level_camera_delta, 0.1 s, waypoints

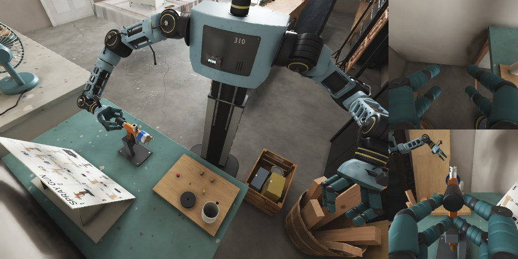R -290 578 524, 82 0 -58, -58 0 -82, 21, tips 18 -19 130, 19 19 131, -19 6 126, -19 -6 126. L 394 468 149, -35 71 -62, -87 0 49, 39, tips 19 28 131, 19 -27 131, -19 -27 131, -19 27 131. Base. Camera 1559, 3 75 66, 100 -4 0

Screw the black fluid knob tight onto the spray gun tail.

R505497507546500467485t500512496i500481493m500494497r500506497 L500500500501501501501i500500500m500500500r500500500 B500500501
